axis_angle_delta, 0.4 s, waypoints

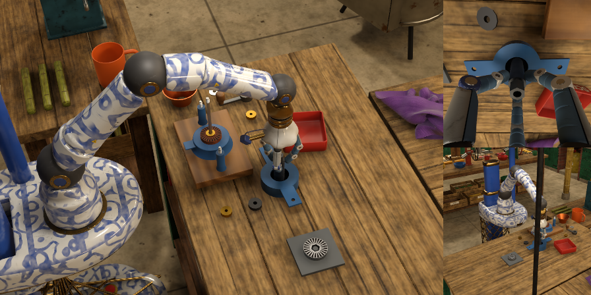R 588 -38 887, 1 0 -100, 47 88 1, 26, tips 0 -22 146, 19 11 146, -17 10 146. Base. Camera 179 -1192 2295, 15 66 -74, 96 -27 -5

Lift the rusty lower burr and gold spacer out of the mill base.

position: 0.0 0.0 1.2; gripper: 3.1; thumb: 0.0 -0.2 0.0; index: 0.2 0.1 0.0; middle: -0.3 0.1 0.0
base: 0.0 0.0 0.0
